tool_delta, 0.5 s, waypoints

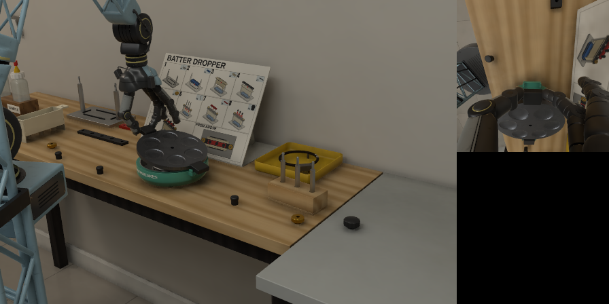R -258 510 1549, 2 100 3, 71 -4 70, 33, tips 0 -29 176, 30 95 176, 0 27 178, -30 95 176. Camera 636, -1 36 93, 100 3 0

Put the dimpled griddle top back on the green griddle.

R504498504500499500486t500527489i500500500m500460481r500500500
